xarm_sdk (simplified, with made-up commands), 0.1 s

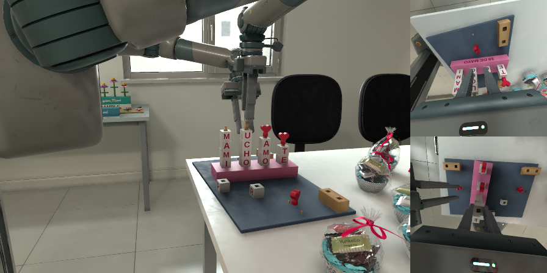R 574 54 992, -2 1 -100, -35 -94 0, 28. L 630 131 919, -19 -47 -86, 94 -34 -2, 31. Base. Camera 20 -628 1151, 49 83 -26, 86 -51 0
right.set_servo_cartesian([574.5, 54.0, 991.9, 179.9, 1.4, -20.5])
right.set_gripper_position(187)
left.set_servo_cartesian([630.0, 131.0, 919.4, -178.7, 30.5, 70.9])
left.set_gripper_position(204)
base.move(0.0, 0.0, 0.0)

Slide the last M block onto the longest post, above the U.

right.set_servo_cartesian([573.7, 54.3, 967.9, 179.9, 1.4, -20.5])
right.set_gripper_position(8)
left.set_servo_cartesian([629.8, 130.9, 919.6, -178.7, 30.4, 71.0])
